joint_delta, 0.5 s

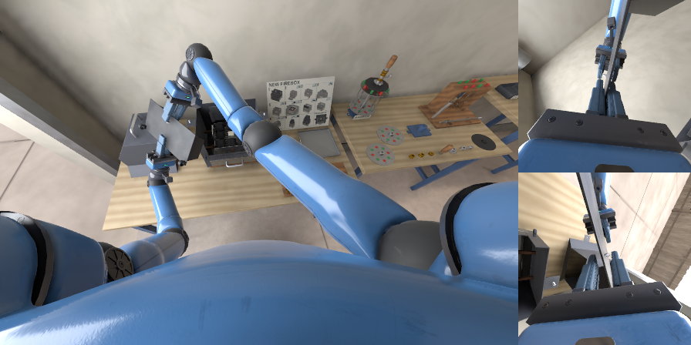R joints -32 68 40 44 -97 3, 580 282 458, -28 64 -72, -52 53 67, 26. L joints 29 11 68 144 -89 -19, 538 323 395, 43 -44 79, 56 -56 -61, 8. Torso joints 718. Base. Camera 97 -3 905, 48 -3 -88, -6 -100 0

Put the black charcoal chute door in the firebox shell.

R501494511504499502474 L497499504507502499492 B500500500
